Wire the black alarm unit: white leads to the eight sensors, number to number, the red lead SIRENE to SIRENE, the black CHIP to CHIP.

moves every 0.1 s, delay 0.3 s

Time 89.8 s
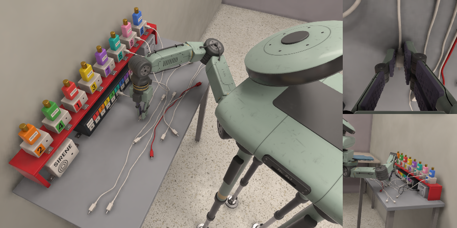C553 R467718414495599485592499462014e544679471

hold
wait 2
R500491500500502500500
R500482501500505500500
R502477501500511500500
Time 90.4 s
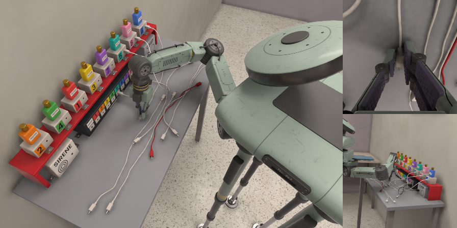C553 R467718414495599485592499462013e544679471

R504477503500516500500e510480497
R508479506500519500500
R512482508500519500500
R515484510500520500500
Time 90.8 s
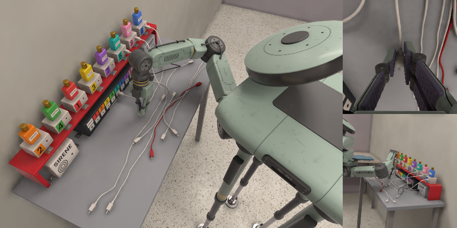C553 R467710415493599486587499451013e545675470

R516487512500519500500
R518488513500519500500e528488497
R518489514500520500500e529488496
R516491515500519500500e527490495
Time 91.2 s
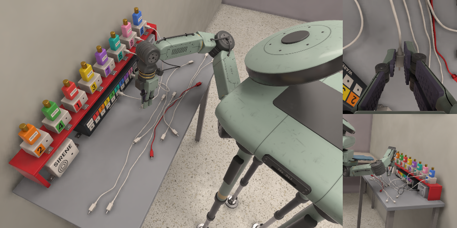C553 R472703418489599488572500430013e553668469

R513492518500519499500e524491495
R504495520500519499500e517492496
R495500520500519500500e507492496
R487505518500520500500e500491496
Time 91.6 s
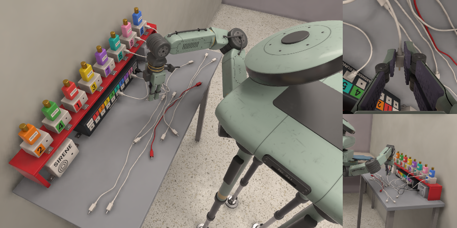C553 R480698425486599493545500411013e566663468

R482507516500520500500e490499501
R480508513500519500500e482506504
R479508511500520500500e482502502
R479508511501520501500e484501501
